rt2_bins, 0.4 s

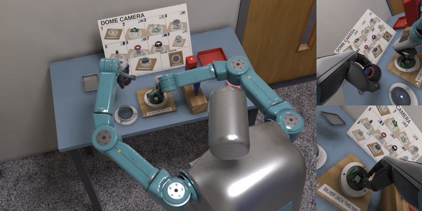R 621 -26 52, 0 0 -100, 95 -32 0, 2, tips 15 34 124, 16 58 126, 6 44 72. L 678 117 193, 0 0 -100, -78 62 0, 55, tips 15 -11 124, 24 -82 126, 6 -81 125. Base. Camera -343 524 1487, 51 -28 -81, -53 -85 -4

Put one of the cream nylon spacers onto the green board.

0 128 128 121 128 128 128 255 128 128 128 128 128 128 128 128 128 128 128 128 128 128 128 147 128 128 128 128 128 128 128 128 128 128 128 128
